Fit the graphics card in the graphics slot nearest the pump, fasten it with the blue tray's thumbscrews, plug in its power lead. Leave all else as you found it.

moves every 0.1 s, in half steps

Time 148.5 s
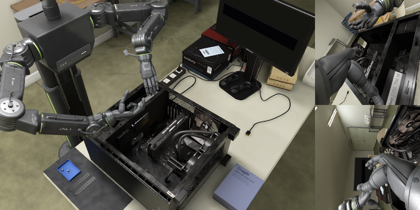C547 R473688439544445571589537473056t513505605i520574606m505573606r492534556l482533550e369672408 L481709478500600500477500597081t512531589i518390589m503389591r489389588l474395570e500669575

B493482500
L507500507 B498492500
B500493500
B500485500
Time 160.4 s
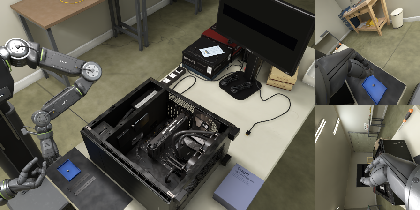C547 R401688368545445571589538473008t512525605i513554606m505537562r492534555l482533550e295672335 L374756411485599495462499592000t513469605i514452606m505463559r492466553l482467548e419701493

R505500517 L473470444474532527500t501496499
R511502529 L476462444468530526500
R513502535 L483454444466528526500
R512502533 L489448445462524525500
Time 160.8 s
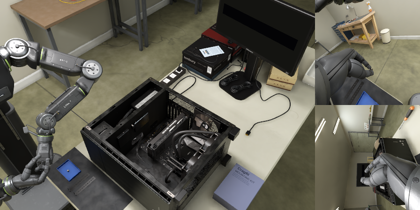C547 R403689372545445571589537473008t512525605i513554606m505537562r492534555l482533550e296673336 L370750401469594483477510597000t513469605i514452606m505463559r492466553l482467548e420699493

R507502524 L497442446461522523500
R503500515 L502436449457518520500
L508430451455514520500
L513426454454510517500
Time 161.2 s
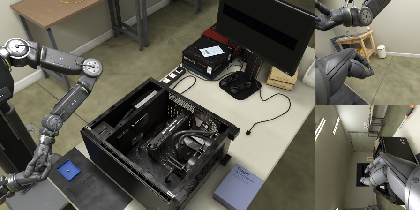C547 R404689374545445571589538473008t512525605i513554606m505537562r492534555l482533550e297674336 L370739392456583466485530594000t513469605i514452606m505463559r492466552l482467548e420697494

L519424457452508517500
L526422462450504514500
L531420466451502513500
L538418471451498511500
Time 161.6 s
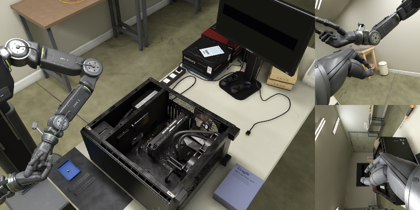C547 R404689374545445571589538473008t512525605i513554606m505537562r492534555l482533550e297674336 L374726385449568447484553583000t513469605i514452606m505463559r492466552l482467548e419699496

L544418474451496511500
L549416479451492509500
L555418482451488509500
L560418487450486506500
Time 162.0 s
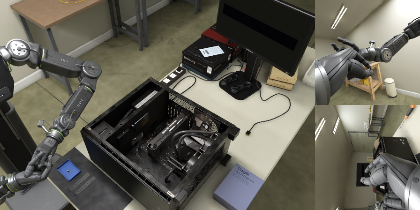C547 R404689374545445571589538473008t512525605i513554606m505537562r492534555l482533550e297674336 L382712380449549429478572566000t513469605i514452606m505463559r492466552l482467548e415705498

L562420494452484507500
L566420499452480507500
L569422504454478505500
L572424508454476505500
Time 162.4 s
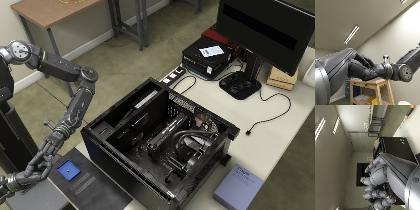C547 R404689374545445571589538473008t512525605i513554606m505537562r492534555l482533550e297674336 L393698379455527415471586543000t513469605i514452606m505463559r492466552l482467548e409714499

L573430513456476504500
L572434517458474504500e449556482
L564444519463476503500
L550458516471480504500
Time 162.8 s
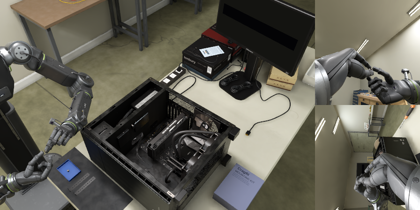C547 R404689374545445571589538473008t513525605i513554606m505537562r492534555l482533550e297674336 L405687382466507406466592519000t513470605i514452606m505463559r492466552l482467548e402722498

L532472513481486502500
L517486506489492502500
hold
hold
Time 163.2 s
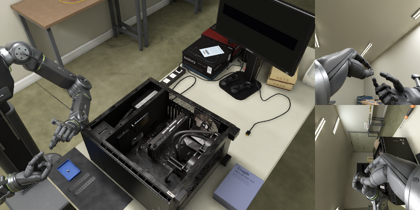C547 R404689374545445571589538473008t513525605i513554606m505537562r492534555l482533550e297674336 L408684382471500404464593511000t513470605i514452606m505463559r492466552l482467548e399725496

hold
hold
R501496506502502498500
R504494511504502499500
R509490518509504498500
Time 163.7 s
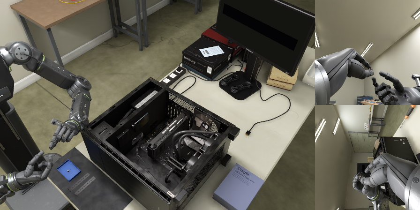C547 R404689375545444570589537473008t513525605i513554606m505537562r492534555l482533550e298675336 L408684382471500404464593511000t513470605i514452606m505463559r492466552l482467548e399725496

R512488523511504498500
R511484525509504498500
R510486522507502497500
R507488516
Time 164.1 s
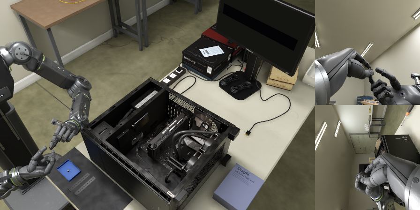C547 R406686378546440566589538473008t513525605i513554606m505537562r492534555l482533550e299678337 L408684382471500404464593511000t513470605i514452606m505463559r492466552l482467548e399725496

R504492511
R501494506
R499496504
hold
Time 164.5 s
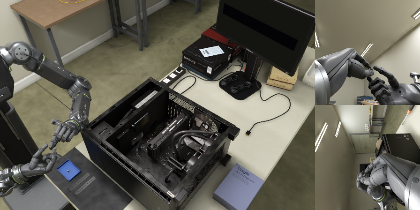C547 R407686379545440566589537473008t513525605i513554606m505537562r492534555l482533550e300678337 L408684382471500404464593511000t513470605i514452606m505463559r492466552l482467548e399725496

hold
Rt500503500i500497500
Rt500505500i500494500
Rt500505500
Rt500505500i501494500
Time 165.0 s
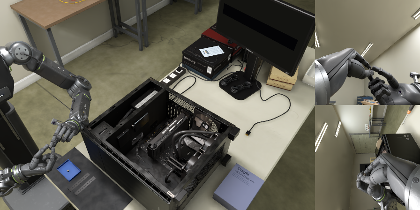C547 R407686379545440566589537473001t513529605i513549606m505537562r492534555l482533550e300678337 L408684382471500404464593511000t513470605i514452606m505463559r492466552l482467548e399725496

Rt500505500i501494500
Rt500503499i501496499
Ri500496498m500500499r500500499l501500499
Ri500496498m500500498r500500498l501500498
